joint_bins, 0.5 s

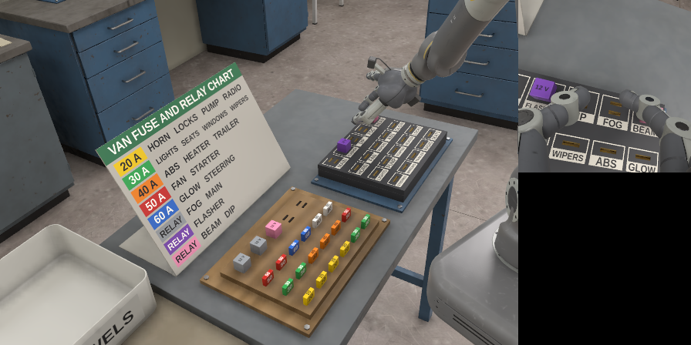R joints 41 30 11 113 68 33 -50, 668 -197 96, 66 23 -71, 47 -87 16, 33, tips 0 -29 175, 30 125 157, 0 28 178, -30 124 158. Torso joints 725. Camera -207 689 799, 69 -43 -58, -58 -81 -9

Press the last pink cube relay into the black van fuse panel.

103 108 129 148 92 116 132 56 128 128 128 128 128 128 128 128 128 128 128 128 128
